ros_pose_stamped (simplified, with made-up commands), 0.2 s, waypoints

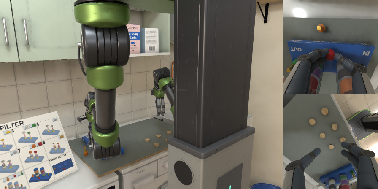R 444 -295 190, 0 0 -100, -87 49 0, 52, tips 0 -35 145, 12 34 147, -12 34 146. L 588 59 87, -2 0 -100, 100 -7 -2, 12, tips 0 16 144, 12 -12 146, -12 -14 146. Base. Camera -446 494 546, 78 -59 -21, -60 -80 -3
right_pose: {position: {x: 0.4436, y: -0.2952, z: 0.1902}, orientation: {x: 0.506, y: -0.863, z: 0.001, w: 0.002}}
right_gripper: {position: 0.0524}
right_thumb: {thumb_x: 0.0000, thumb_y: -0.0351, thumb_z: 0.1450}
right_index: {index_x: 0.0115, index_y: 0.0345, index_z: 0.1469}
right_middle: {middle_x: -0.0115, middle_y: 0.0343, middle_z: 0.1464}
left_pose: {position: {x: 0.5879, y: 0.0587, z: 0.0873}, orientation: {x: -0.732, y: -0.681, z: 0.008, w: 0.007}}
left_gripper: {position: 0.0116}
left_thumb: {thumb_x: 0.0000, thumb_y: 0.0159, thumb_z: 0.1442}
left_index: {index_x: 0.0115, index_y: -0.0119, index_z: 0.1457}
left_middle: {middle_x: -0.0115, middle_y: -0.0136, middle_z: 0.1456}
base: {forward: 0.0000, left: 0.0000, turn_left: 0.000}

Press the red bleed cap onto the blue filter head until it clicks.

right_pose: {position: {x: 0.4434, y: -0.2951, z: 0.1903}, orientation: {x: 0.506, y: -0.863, z: 0.001, w: 0.001}}
right_gripper: {position: 0.0531}
right_thumb: {thumb_x: 0.0000, thumb_y: -0.0353, thumb_z: 0.1450}
right_index: {index_x: 0.0115, index_y: 0.0353, index_z: 0.1469}
right_middle: {middle_x: -0.0115, middle_y: 0.0346, middle_z: 0.1465}
left_pose: {position: {x: 0.5880, y: 0.0587, z: 0.0746}, orientation: {x: -0.732, y: -0.681, z: 0.010, w: 0.006}}
left_gripper: {position: 0.0000}
left_thumb: {thumb_x: 0.0000, thumb_y: -0.0147, thumb_z: 0.1273}
left_index: {index_x: 0.0115, index_y: 0.0139, index_z: 0.1318}
left_middle: {middle_x: -0.0115, middle_y: 0.0132, middle_z: 0.1308}
base: {forward: 0.0002, left: 0.0001, turn_left: 0.000}
